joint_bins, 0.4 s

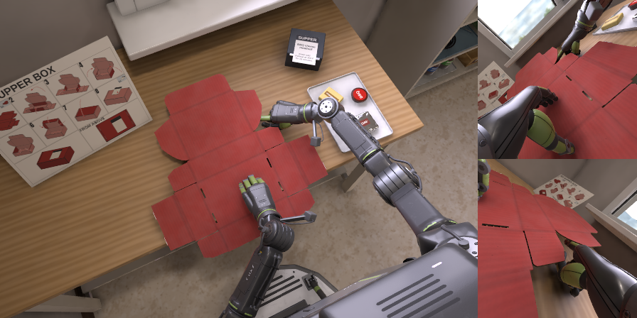R joints 40 20 -26 43 87 -50 -77, 617 -182 770, 20 25 -95, 58 75 32, 0, tips 31 83 88, 26 141 100, 6 32 74, -8 24 79, -16 28 94. L joints 7 5 -51 104 -29 -69 48, 410 -32 799, 24 -2 -97, -96 13 -24, 90, tips 16 7 124, 21 -99 125, 4 -98 125, -12 -99 122, -28 -99 105. Torso joints 464. Base. Camera 148 166 1885, 34 -17 -92, -42 -91 1

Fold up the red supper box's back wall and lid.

127 130 125 133 125 127 135 0 128 128 128 129 132 124 128 131 125 128 129 123 128 128 128 153 122 135 124 184 78 110 235 127 128 128 128 128 128 128 128 128 128 128 128 128 128 128 128 128 128 128
